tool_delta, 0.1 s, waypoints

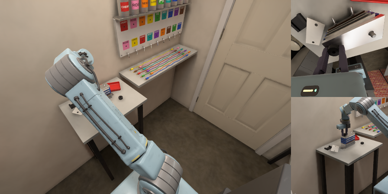R -311 516 605, 0 100 0, 86 0 51, 27. Base. Camera 636, 0 69 72, 100 0 0

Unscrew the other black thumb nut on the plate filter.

R509495500500500421473 B500500500
